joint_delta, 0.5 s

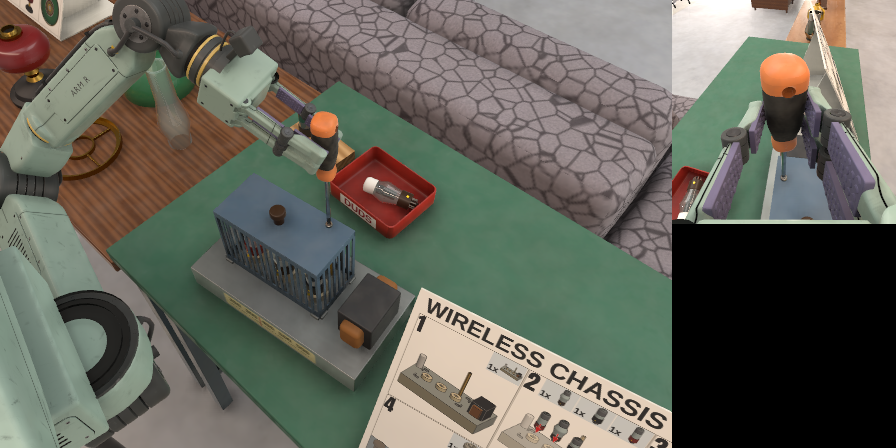R joints -95 88 45 117 -145 -71 -153, 569 55 342, 40 -82 -40, -90 -44 0, 32. Torso joints 618. Base. Camera 324 -357 833, 32 49 -81, 83 -56 -2

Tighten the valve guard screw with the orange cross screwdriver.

R498490505508503505500468 B500500500
